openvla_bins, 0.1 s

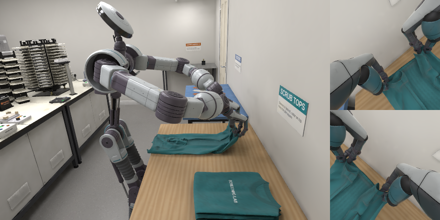R 452 143 1339, 12 93 35, 99 -14 5, 0, tips 18 43 153, 30 61 154, 3 61 154. L 469 73 1511, 11 94 32, -94 0 34, 0, tips 20 -46 153, 30 -64 155, 5 -56 152. Base. Camera 763, -7 -94 -35

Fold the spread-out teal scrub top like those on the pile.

120 122 127 128 128 125 0 128 128 128 128 128 128 128 128 128 120 122 127 127 129 125 0 128 128 128 128 128 128 128 128 128 128 128 128
